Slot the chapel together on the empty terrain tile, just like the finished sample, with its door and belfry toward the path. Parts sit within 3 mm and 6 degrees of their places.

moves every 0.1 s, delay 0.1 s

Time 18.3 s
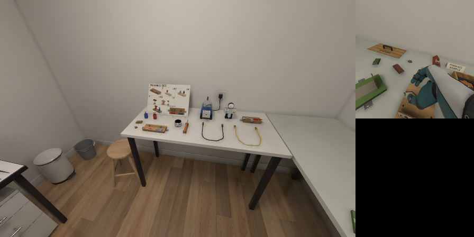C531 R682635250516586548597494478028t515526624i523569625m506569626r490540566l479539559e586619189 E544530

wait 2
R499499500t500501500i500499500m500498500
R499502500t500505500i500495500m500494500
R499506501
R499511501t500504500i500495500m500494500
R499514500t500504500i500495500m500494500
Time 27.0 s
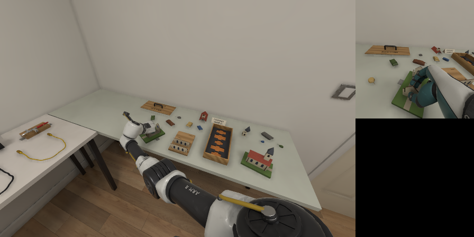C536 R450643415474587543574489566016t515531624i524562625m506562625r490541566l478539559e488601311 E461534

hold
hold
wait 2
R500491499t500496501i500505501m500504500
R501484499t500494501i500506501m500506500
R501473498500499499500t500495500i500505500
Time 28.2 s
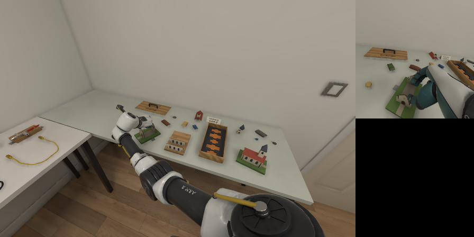C536 R452631413479591537569487571028t515525624i524568625m506568625r490541566l478539559e488602310 E460534

R532503490489494486500
R533503491489495485500
R532504491490495485500
R532504491490494485500
R532504491489494485500
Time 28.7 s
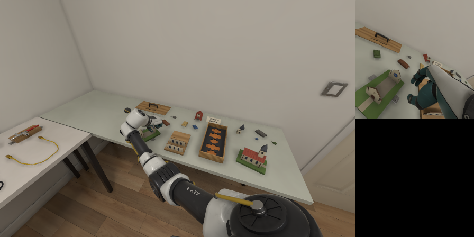C536 R470633408501598518558484580028t515525624i524568625m506568625r490541566l478539559e495607311 E460534

R533504491489495485500
R532504491490495485500
R533504490490494485500
R533504490490494485500
R532505490490495485500
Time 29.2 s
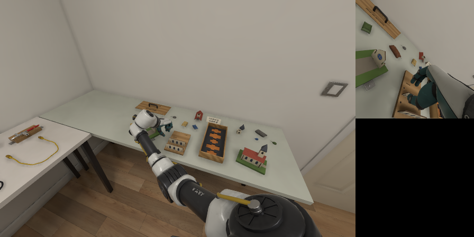C536 R488636403527596501545487588028t515525624i524568625m506568625r490541566l478539559e501611312 E460534

R532505491490495485500
R530506491490495486500
R523508493492496490500
R513509495496498494500
R505507497498499497500
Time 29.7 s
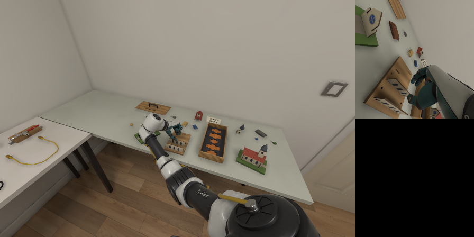C536 R504639399549586489534493594028t515525624i524568625m506568625r490541566l478539559e508614312 E460534

R502503498
hold
hold
hold
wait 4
R499501499t500505500i500495500m500495500
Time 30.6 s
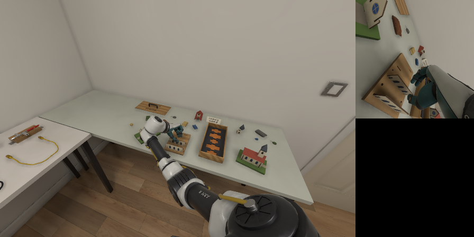C536 R505642398551585487533494594028t515525624i524568625m506568625r490541566l478539559e509615311 E460534

R499504500
R499508499t500505500i500495500m500495500
R500510499t500504500i500495500m500495500
R500511498t500503500i500495500m500495500
R500508499t500504500i500495500m500494500
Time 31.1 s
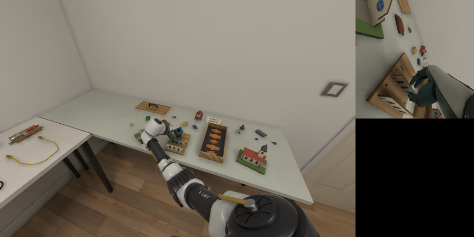C536 R505646399552585487533494594015t515532624i524561625m506561626r490541566l478539559e509615311 E460534

R500505498t500504500i500495500m500494500
R500502498t500504500i500495500m500494500
Rt500504500i500494500m500494500
Rt500504500i500495500
R500498499t500501499i499499499m500499499
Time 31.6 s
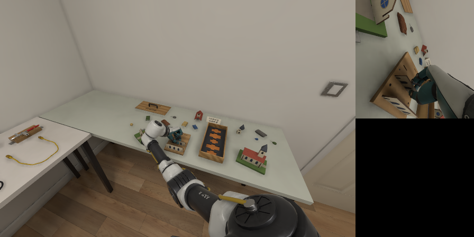C536 R505649398552585487533494594001t515537625i524553626m506553626r490541566l478539559e509616310 E460534

Rt500501499i499500499
Rr500500499l501500499
hold
hold
R500492499
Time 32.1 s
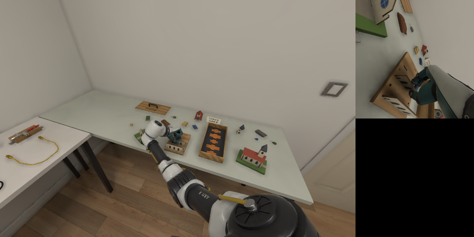C536 R505649399551585487533494594002t515536624i523553625m506553625r490541565l479539559e509616310 E460534

R500484499
R500474499
R498468499500499499500
R491465502500494499500
R482467505500489500500
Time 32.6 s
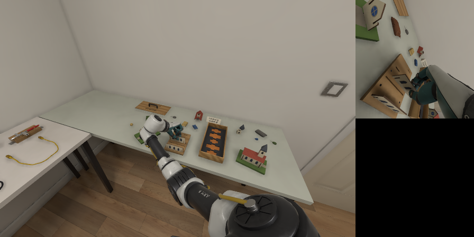C536 R505638399552585488531494595002t515536624i523553625m506553625r490541565l479539558e509614312 E460534

R475477508500485500500
R471486510500482500500
R471492510500481500500
R471493510500481500500
R471493510500481500500
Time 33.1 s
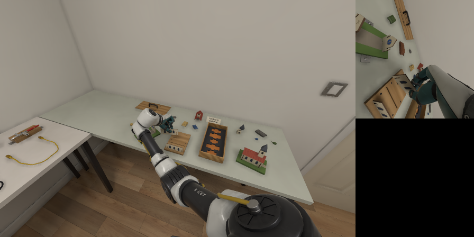C536 R491630405553584503503494600002t515536624i523553625m506553625r490541565l479539558e503612312 E460534

R471493510501481500500
R471493510501481501500
R471493510500481501500
R471493510500481500500
R471493510500481500500
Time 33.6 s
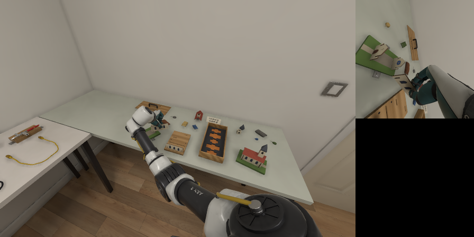C536 R476627411549585521469494595002t515536624i523553625m506553625r490541565l479539558e499609312 E460534

R472493510501481501500
R472494510501481501500
R473499509500482501500
R476503508500484500500
R485510505500490500500
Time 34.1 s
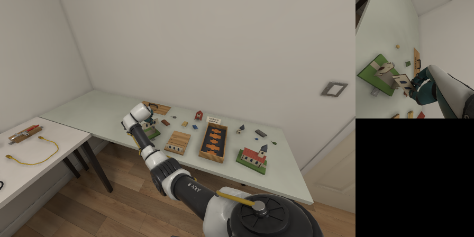C536 R461626418539585536440494580002t515536624i523553625m506553625r490541565l479539558e495604314 E460534

R494512501
R499509499500499501500
R500504499
hold
hold
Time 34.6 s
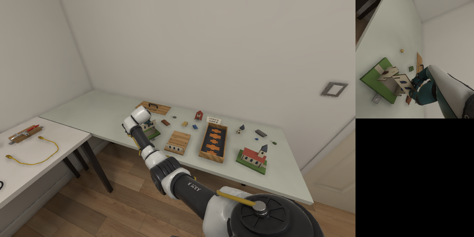C536 R458631419537585538435494576002t515536624i523553625m506553625r490541565l479539558e495603315 E460534

hold
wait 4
R501501498499498501500
R501504498497496503500
R501504499496496503500
R501503499496496503500
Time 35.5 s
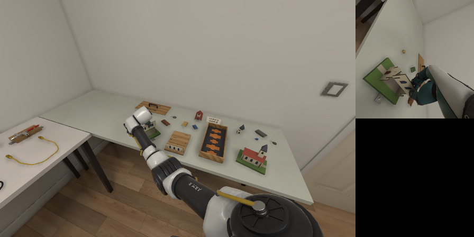C536 R458633419533587537432495574002t515536624i523553625m506553625r490541565l479539558e496604315 E460534

R500505499
R500509498
R500510498
R500509498
R500508499
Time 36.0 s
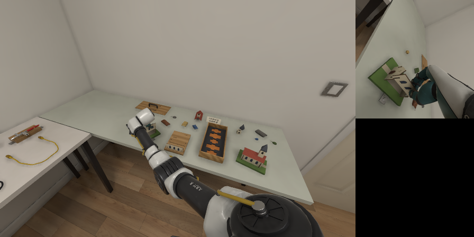C536 R459638419531588535431495572002t515536624i523553625m506553625r490541565l479539558e497604316 E460534

R500507499
R499506500
R498506500
hold
hold
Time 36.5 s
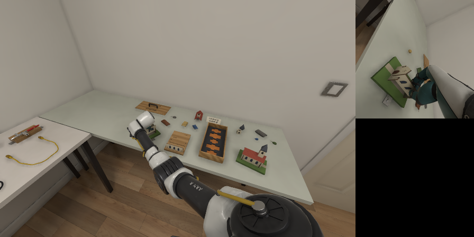C536 R458642419531588535431496572002t515536624i523553625m506553625r490541565l479539558e497604316 E460534

hold
hold
R500501498
R500504499
R500506498
R501505498
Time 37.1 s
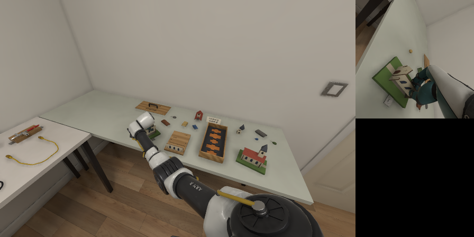C536 R458643419531588535431496572002t515536624i523553625m506553625r490541565l479539558e497604315 E460534

R501506498
R501505499
R500503499
hold
R500499498
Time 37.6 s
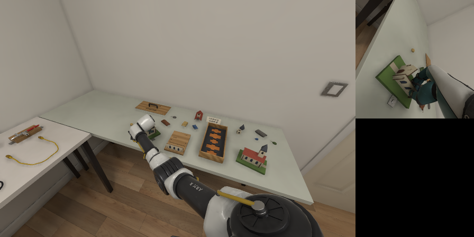C536 R458647419531588535431495572001t515536624i523553625m506553625r490541565l479539558e497605315 E460534

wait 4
Rt500501500
Rt500499500i500501500m500501500
Rt500497500i500504500m500504500
Rt500494500i500506500m500506500
Rt500495500i500508500m500508500r500500501l500500501
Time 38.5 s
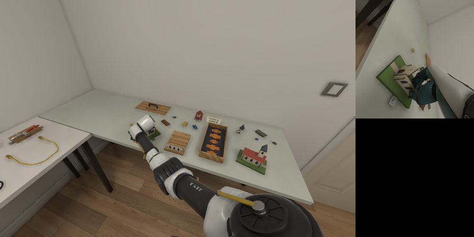C536 R458647419531588535431495572004t515535624i523554625m506554625r490541565l479539558e497605315 E460534

Rt500498500m500506500
hold
hold
R500497499
hold
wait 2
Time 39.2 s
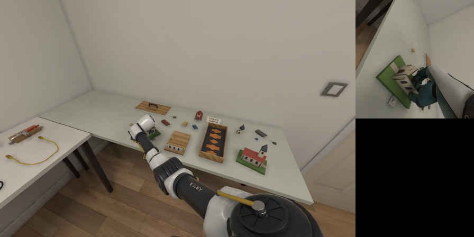C536 R458647419531588535431495572016t515531624i523562625m506562625r490541566l479539559e497605315 E460534

R500491498t500494500i500506500m500506500
R500484498
R501475498500501500500
R503471496500503500500
R510475490500508501500
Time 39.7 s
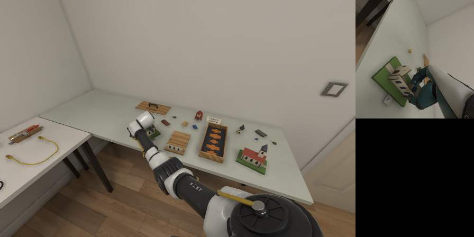C536 R459640419531588535431495573027t515526624i523568625m506568625r490541566l479539559e497605315 E460534

R518485484500514501500
R523494481500517500500
R524498481500518499500
R524500481500518499500
R524501482500518500500
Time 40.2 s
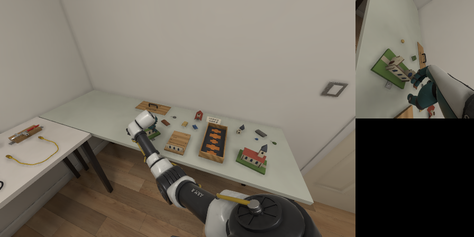C536 R469636411538589526452495588028t515526624i523568625m506568625r490541566l479539559e500611311 E460534

R524501481500519500500
R524501481500519500500
R523500481500518500500
R524500482500518499500
R525500481500519499500
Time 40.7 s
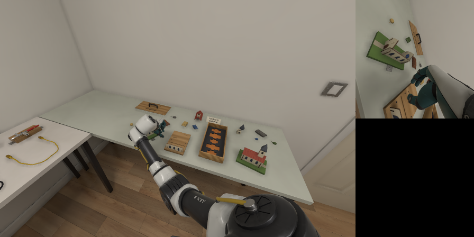C536 R482637401544589513483494598028t515526624i523568625m506568625r490541566l479539559e503616306 E460534

R524501481500518500500
R524501481500518500500
R524501482500518499500
R524500482500518499500
R523501482500518500500
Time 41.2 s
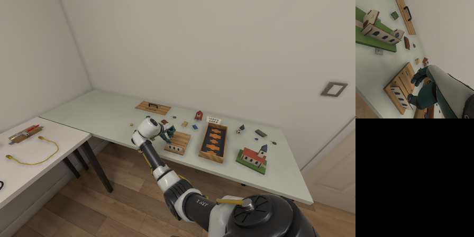C536 R494638392546589498516494599028t515526624i523568625m506568625r490541566l479539559e507620303 E460534

R517504487500513500500
R510508492500507500500
R505506495500503499500
R502502497500502499500
R500500499500501500500
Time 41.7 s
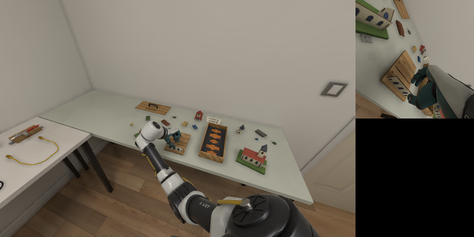C536 R501641387545589491532493595028t515526624i523568625m506568625r490541566l479539559e510622302 E460534

hold
R500498499
hold
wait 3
R500501499t500505500i500496500m500495500
R500505499
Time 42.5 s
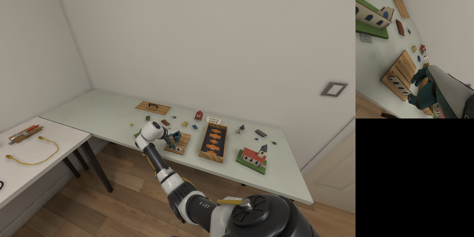C536 R501642387545589491533494594027t515526624i523568625m506568625r490541566l479539559e510622302 E460534

R500509498i500496500m500495500
R500510498t500503500i500496500m500495500
R500510499t500503500i500496500m500495500
R500509499t500503500i500496500m500495500
R500505499t500503500i500496500m500495500
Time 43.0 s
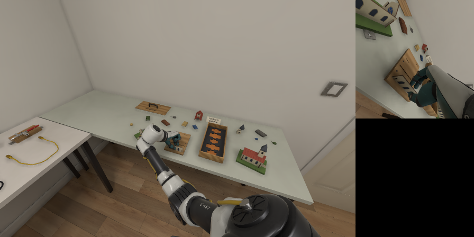C536 R501647387545589490533494594013t515532624i524561625m506559625r490541566l479539559e511623301 E460534

R500502498t500504500i500496500m500495500
Ri500496500m500495500
Rt500504500i500495500m500495500
Rt500504500i500495500
Rt500499500i500495500m500500499
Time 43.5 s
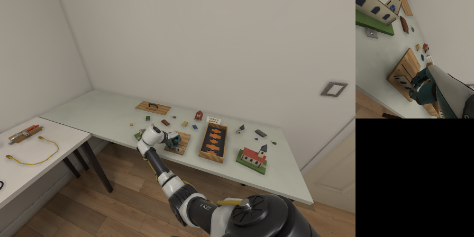C536 R501649387545589491533494594002t515536624i524555625m507552626r490541566l479539559e511623300 E460534

Rt500501500i500501500m500498499
Rt500501499r500500499l500500499
Rt500503500i500501500
hold
Rt500503499
R500496499
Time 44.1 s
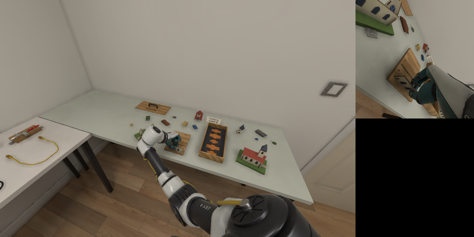C536 R501649387545589491533494594002t515536625i524554626m507552626r490541565l479539558e511623300 E460534

R500491499m499498499
R500485499
R500481499
R500477499
R500471499
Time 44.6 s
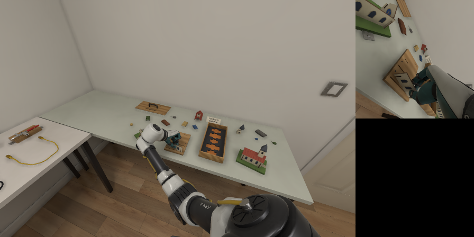C536 R501644387545589491533494594001t515537624i524554626m506551625r490541565l479539558e511622301 E460534

R500471499
R500477499
R500485498
hold
hold
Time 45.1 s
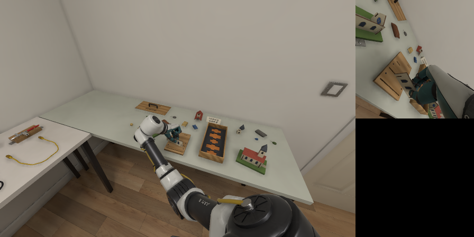C536 R501633387545589491533494594001t515537624i524554626m506551625r490541565l479539558e509620304 E460534

hold
hold
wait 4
R499498500 B501496500
B505486500
R501499500 B511472500
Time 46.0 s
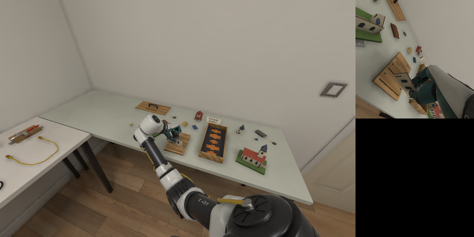C536 R501632388545589491533493594001t515537624i524554626m506551625r490541565l479539558e509620305 E460534

B516459499
B520450499
B521447499
B519451499
B516458499
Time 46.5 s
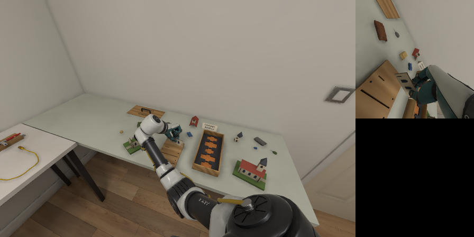C536 R501633387545589490533494594001t515537624i524554626m506551625r490541565l479539558e507620301 E460534

B511471499
B506485500
hold
hold
hold
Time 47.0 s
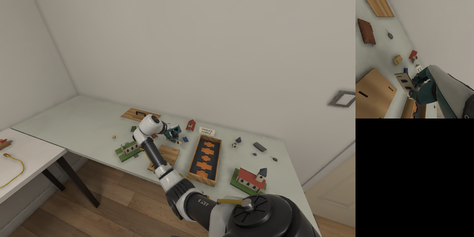C536 R500632386545589491533494594001t515537624i524554626m506551625r490541565l479539558e508620303 E460534

hold
hold
hold
hold
hold
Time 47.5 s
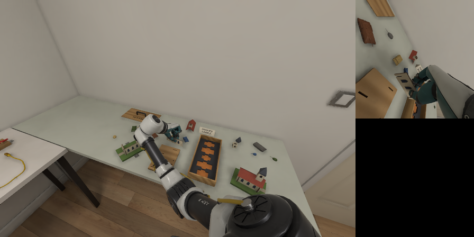C536 R501633387545589490533494594001t515537624i524554626m506551625r490541565l479539558e509620304 E460534

hold
hold
R497491499500499500500
R492484500500496500500
R478484500500491500500
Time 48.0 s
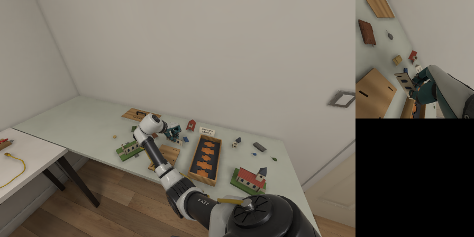C536 R500631387545589491532494595001t515537624i524554626m506551625r490541565l479539558e508620305 E460534

R466491501500485500500
R459495501500482500500
R458496501500482500500
R459495502501482500500
R459495502501482500500
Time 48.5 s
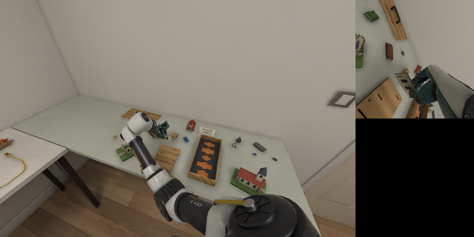C536 R482627389546589503505494600001t515537624i524554626m506551625r490541565l479539558e499617302 E460534

R459496502500482500500
R458496502500481501500
R459496502500481501500
R460496501500482501500
R460495502501482500500
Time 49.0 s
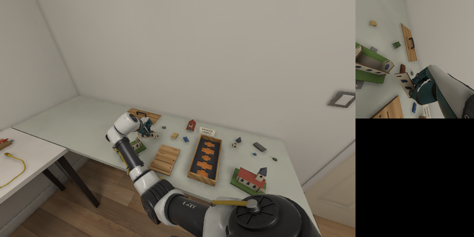C536 R461626391542589518472494596001t515537624i524554626m506551625r490541565l479539558e490613299 E460534

R459496501501482500500
R459495502500482501500
R460496502500482501500
R464501502500483501500
R469508501500486500500
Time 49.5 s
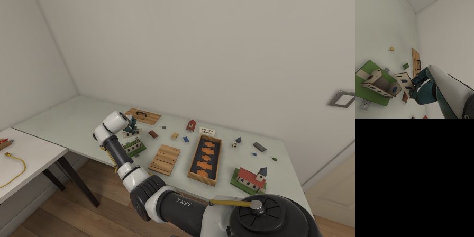C536 R439625393535589530443494582001t515537624i524554626m506551625r490541565l479539558e483607299 E460534

R481512500500491500500
R493512499
R500509499
R501504499
R500500499
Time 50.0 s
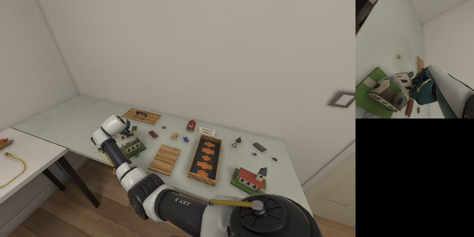C536 R433631394531589534434495575001t515537624i524554626m506551625r490541565l479539558e481605299 E460534

hold
hold
R500498498
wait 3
R499501499500495499500
R499504500499490498500
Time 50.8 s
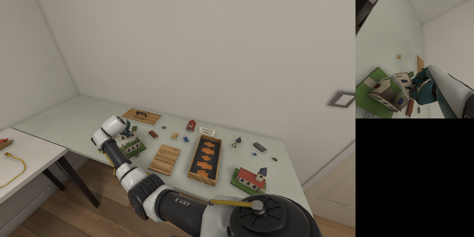C536 R433631394531589534435494575001t515537624i524554626m506551625r490541565l479539558e481605299 E460534

R500505500498488498500
R500505500498489498500
R500507499499493499500
R500509499
R500510498
